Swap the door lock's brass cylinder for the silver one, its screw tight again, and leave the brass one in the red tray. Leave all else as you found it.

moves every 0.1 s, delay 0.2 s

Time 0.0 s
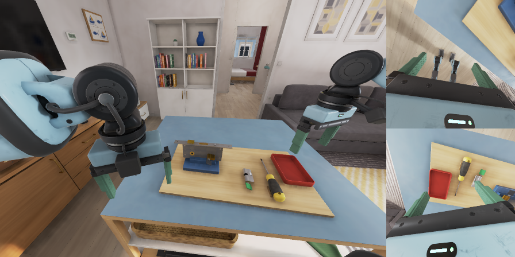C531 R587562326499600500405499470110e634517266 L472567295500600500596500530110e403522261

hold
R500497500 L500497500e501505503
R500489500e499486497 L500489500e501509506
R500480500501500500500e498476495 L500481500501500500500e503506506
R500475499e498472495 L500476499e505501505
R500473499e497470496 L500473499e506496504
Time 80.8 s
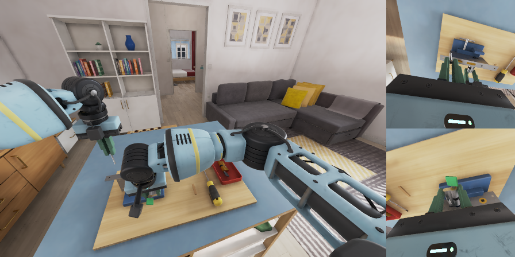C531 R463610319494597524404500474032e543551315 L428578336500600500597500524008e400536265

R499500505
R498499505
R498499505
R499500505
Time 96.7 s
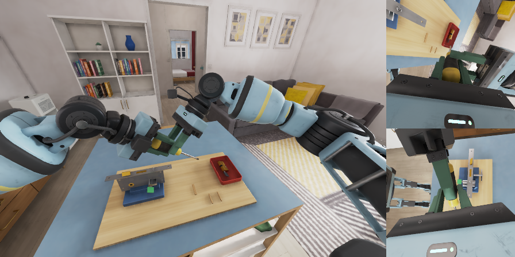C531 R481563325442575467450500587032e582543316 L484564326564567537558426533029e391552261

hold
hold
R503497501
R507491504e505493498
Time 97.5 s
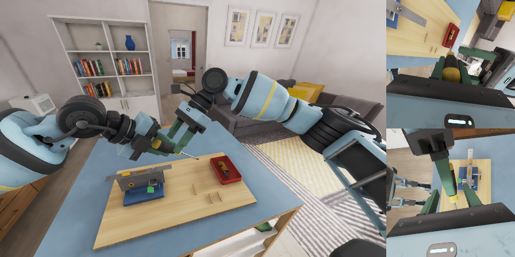C531 R484559327442575467450500587058e584540315 L484564326564568537558426535029e391551261

R519475510 L494496503475473494500
R514482507 L492496504470467493500
R508489504 L492495504469464493500
R503496503 L491494505470462494500e510478505
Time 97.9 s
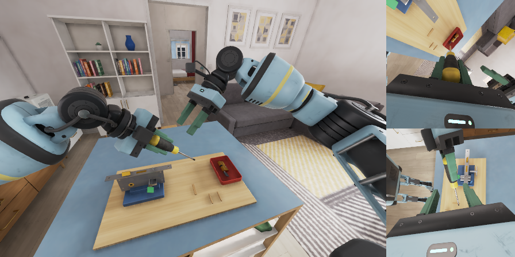C531 R494547332442575467450500587058e587536314 L481563327559574534539438567029e393547262

L491494504471460496500e511475504
L490494504472460496500
L491494504474459497500
L490496504476458498500
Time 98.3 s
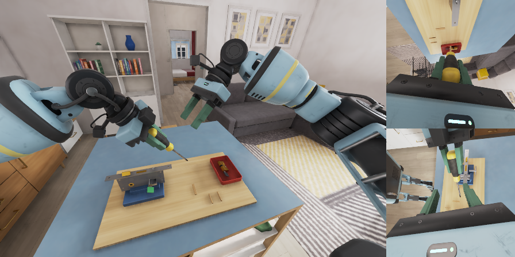C531 R496544333442575467450500587058e587535313 L478561329547584528486476596029e397538264

L491494505477456499500
L491494505479455499500
L491493504480455500500
L490494504482454501500
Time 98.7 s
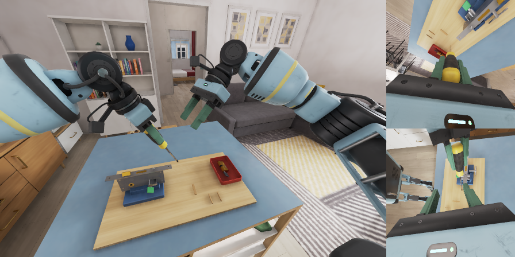C531 R496545333442575467450500587058e587535314 L474559331536591521436508577029e404530267

L490494504484454503500
L491494504485453503500e520482502
L491493504487452504500e522482502
L490493504489452505500e522484502
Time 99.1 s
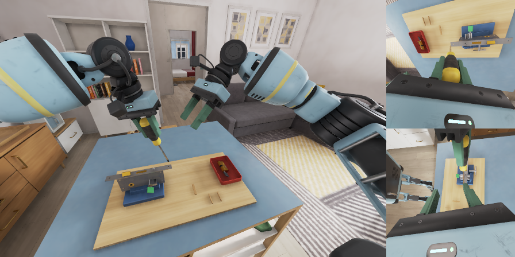C531 R496545333442575467450500587058e587535314 L469556333521597513402521504029e411523268

L491494504490452505500
L492496503492453505500
L494502502495455505500
L495508502497459504500
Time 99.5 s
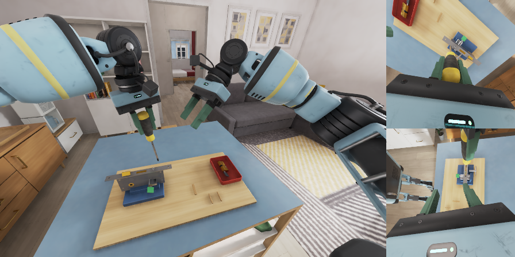C531 R496544333442575467450500587058e587535314 L465553335507600505425509435029e421516269

L497512501498469502500
L498511501499479501500
L500506500500489500500
L500503500500496500500
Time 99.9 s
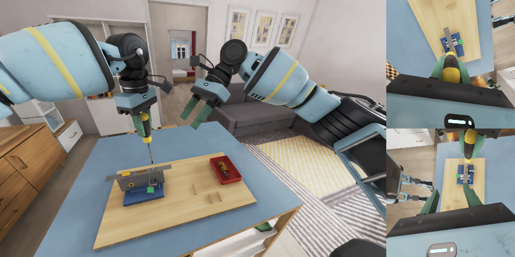C531 R496544333442575467450500587058e587535314 L463556336500600500474500403029e425516270

L500500500
hold
hold
hold
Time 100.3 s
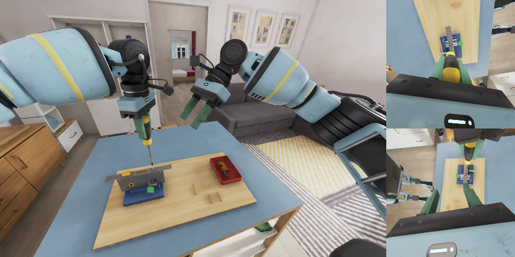C531 R496544333442575467450500587058e587535314 L463558336499600500484500401029e425516270

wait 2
L500506499500500499500
L501511499
L501512500
L500509500500503500500
L500505500500522500500
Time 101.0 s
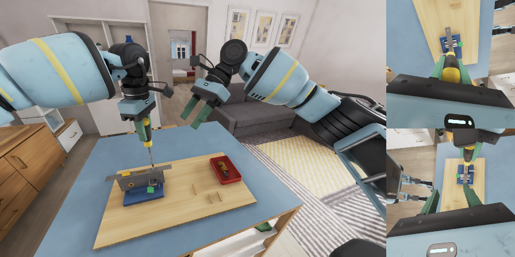C531 R496544333442575467450500587058e587535314 L463560335500600500484500401029e423517270

L500504500500542500500
L500505500499551500500
L500505500499554500500
R500500500 L500505499500554500500
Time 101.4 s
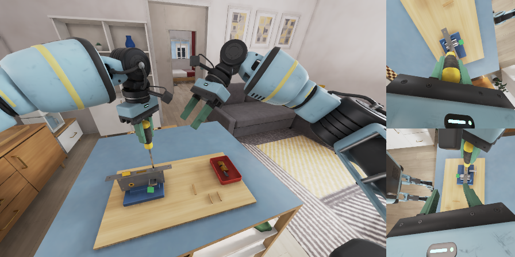C531 R496544333442575467450500587058e587535314 L463562335500600501462501407029e422519271

L500505499500554500500
L500505500499554500500
L500504500499554501500
L499504500499554500500
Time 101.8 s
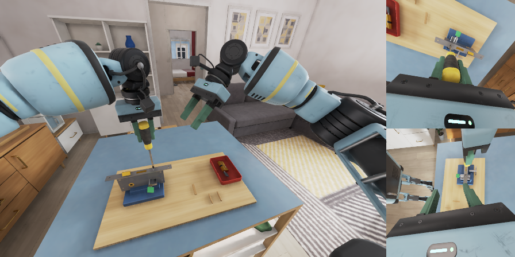C531 R496544333442575467450500587058e587535314 L463562335500600501404500472029e421521271

L499504500499553500500
L499504500499553500500
L499504500499553501500
L499504500499553501500
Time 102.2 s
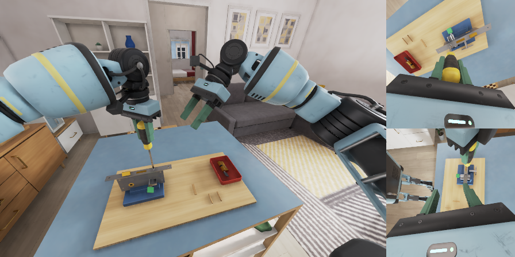C531 R496544333442575467450500587058e587535314 L463562335500600501413500550029e421524272

L499504500499553501500
L499504501499553500500
L499504501499553500500
L500504501499554501500e502501501
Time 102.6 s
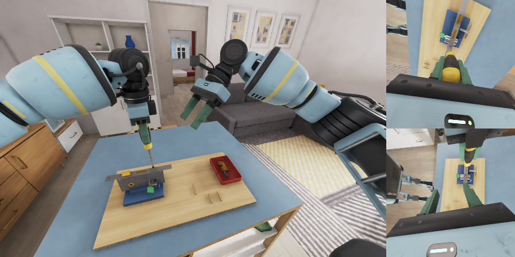C531 R496544333442575467450500587058e587535314 L462562335500600501466499594029e421525273

L500504500499554501500
L500504500499553501500
L500504500499554501500
L500504501499554501500
